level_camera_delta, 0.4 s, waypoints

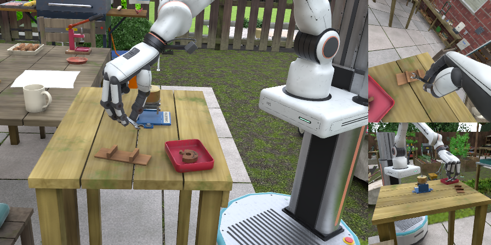R -129 386 893, -4 100 0, -85 -3 -53, 7, tips 21 48 177, 33 75 177, 8 77 178, -14 61 80, -31 59 72. Base. Camera 477, 2 40 91, 100 -6 0

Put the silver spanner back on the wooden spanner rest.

R499516474499462499494t502508498i499495498m500497499r499500500l501500500
